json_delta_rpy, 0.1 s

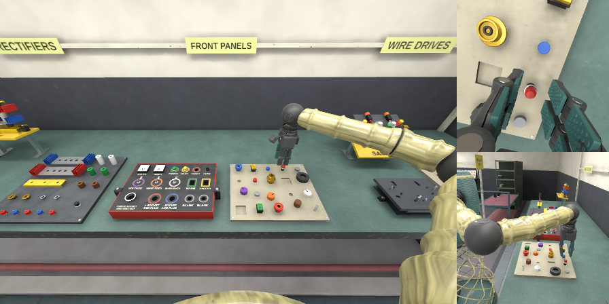R 709 -404 889, 1 0 -100, 98 -21 1, 36. Base. Head -12 38. Camera 123 -19 1437, 77 -16 -61, -21 -98 0

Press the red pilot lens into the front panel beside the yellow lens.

{"arm": {"position": {"x": -1.2, "y": -4.6, "z": -2.4}}}
